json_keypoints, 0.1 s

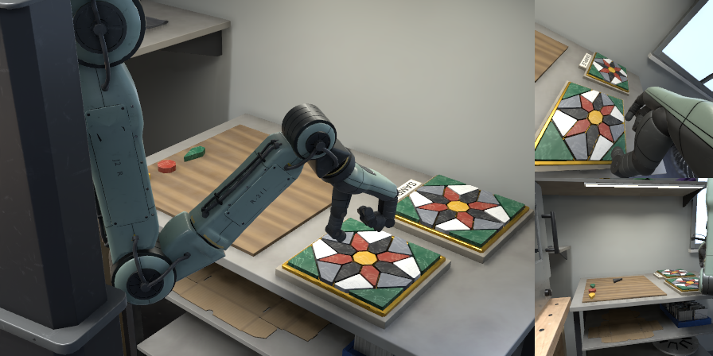R 393 -278 142, 1 0 -100, 81 -59 1, 38, tips 19 16 139, 20 95 140, 8 52 89, -13 48 79. Base. Camera -633 -633 821, 78 41 -47, 47 -88 1
{"arm": {"points": [392.6, -277.8, 262.1, 369.7, -261.2, 141.9, 416.8, -295.2, 142.3], "thumb": [19.5, 16.5, 138.7], "index": [19.8, 95.1, 140.3], "middle": [7.6, 52.1, 89.4], "ring": [-13.1, 48.1, 79.5]}, "base": [0.0, 0.0, 0.000]}

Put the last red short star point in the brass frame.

{"arm": {"points": [389.0, -277.1, 266.5, 365.6, -260.2, 146.5, 412.7, -294.2, 146.6], "thumb": [19.4, 16.3, 138.8], "index": [19.8, 95.3, 140.3], "middle": [7.8, 52.2, 88.8], "ring": [-13.1, 48.1, 79.6]}}
